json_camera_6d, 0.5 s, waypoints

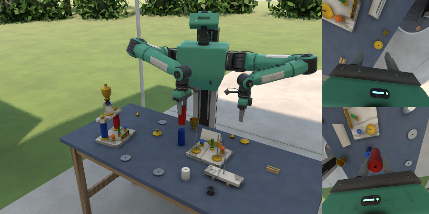R 112 19 1449, 2 91 41, -59 35 -73, 38. L 448 54 1527, 2 91 42, 37 -40 84, 60. Base. Camera 869, -3 -91 -42
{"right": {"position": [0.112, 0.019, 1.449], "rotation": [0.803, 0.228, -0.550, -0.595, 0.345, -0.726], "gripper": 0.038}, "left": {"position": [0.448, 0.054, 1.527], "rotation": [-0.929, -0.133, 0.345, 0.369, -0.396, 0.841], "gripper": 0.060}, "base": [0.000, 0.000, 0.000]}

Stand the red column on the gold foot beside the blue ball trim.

{"right": {"position": [0.182, 0.014, 1.402], "rotation": [0.795, 0.225, -0.564, -0.606, 0.341, -0.718], "gripper": 0.029}, "left": {"position": [0.448, 0.054, 1.527], "rotation": [-0.929, -0.133, 0.345, 0.369, -0.397, 0.840], "gripper": 0.060}, "base": [0.000, 0.000, 0.000]}
